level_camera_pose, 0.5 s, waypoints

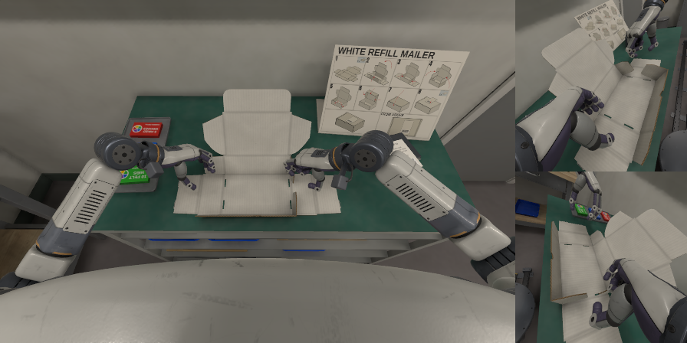R 123 573 298, -12 98 -14, -80 -2 60, 30, tips 16 16 107, 16 77 107, 6 44 74, -10 40 66, -22 39 59. L -158 555 303, 28 94 -19, -64 3 -76, 55, tips 15 -13 125, 21 -83 125, 4 -83 126, -13 -84 121, -28 -84 109. Base. Head 0 60. Camera 1486, 0 87 50, 100 0 0
R531643324488598486420498560030t500500500i500500500m500500500r500500500l500500500 L460639326528594481436503424055t500500500i500500500m500500500r500500500l500500500 B500500500 E500500

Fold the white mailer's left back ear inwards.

R519645327497600496409499542030t500500499 L451642334541591496468510406045t500493499i500506499m500505499r500505500l500503500
